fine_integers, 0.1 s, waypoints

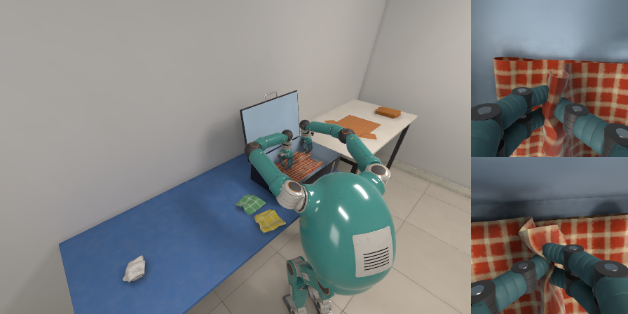R 675 -222 84, -1 -25 -97, -91 -40 11, 0, tips 0 -8 145, 12 2 146, -12 2 145. L 509 32 103, -9 -5 -99, 90 42 -11, 0, tips 0 10 145, 12 -5 147, -12 -6 148. Base. Camera -578 661 1011, 80 -21 -56, -26 -97 -1
67453,-22178,8420,24596,-15748,1890,0,0,-818,14476,1152,152,14552,-1152,240,14510,50945,3157,10304,-16555,-26063,1461,0,0,963,14533,1152,-507,14681,-1151,-569,14760,0,0,0

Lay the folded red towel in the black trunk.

65745,-22755,7920,24515,-15675,1859,0,0,2406,12298,1151,-2236,12997,-1152,-2135,13065,48754,2710,8304,-16286,-25645,2498,5,0,-2397,12318,1152,2119,13127,-1151,2372,13063,-5,-39,-4
